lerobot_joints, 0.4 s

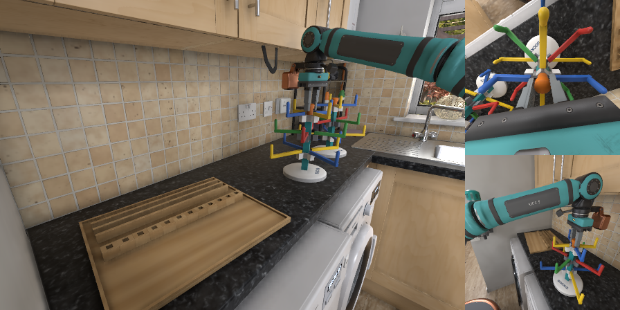R joints -5 11 64 0 104 -2, 740 60 269, 1 0 -100, -12 99 0, 29. Base. Camera 132 698 363, 85 -43 -31, -46 -89 -2
{"j1.pos": -5.1, "j2.pos": 11.1, "j3.pos": 63.7, "j4.pos": 0.0, "j5.pos": 104.4, "j6.pos": -1.6, "grip.pos": 26, "forward.pos": 0.0, "left.pos": 0.0, "turn_left.pos": 0.0}

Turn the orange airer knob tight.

{"j1.pos": -5.0, "j2.pos": 11.1, "j3.pos": 63.7, "j4.pos": 0.3, "j5.pos": 104.4, "j6.pos": 23.6, "grip.pos": 19, "forward.pos": 0.0, "left.pos": 0.1, "turn_left.pos": 0.0}
